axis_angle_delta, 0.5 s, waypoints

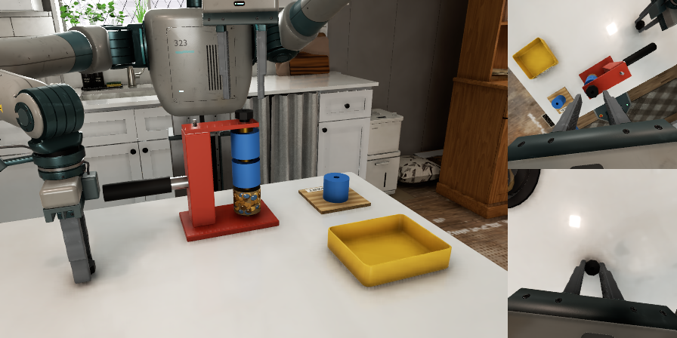R 688 -267 16, 0 0 -100, -100 -9 0, 33. L 556 34 263, 0 0 -100, -30 -96 0, 52. Base. Camera 1287 -101 388, -92 19 -35, 21 98 -2

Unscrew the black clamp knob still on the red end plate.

right position: 0.0 0.0 -0.2; rotation: 0.12 0.58 0.80 0.1; gripper: 2.3
left position: 0.3 -0.1 -3.9; rotation: -0.66 0.75 0.03 0.1
base: 0.0 0.0 0.0
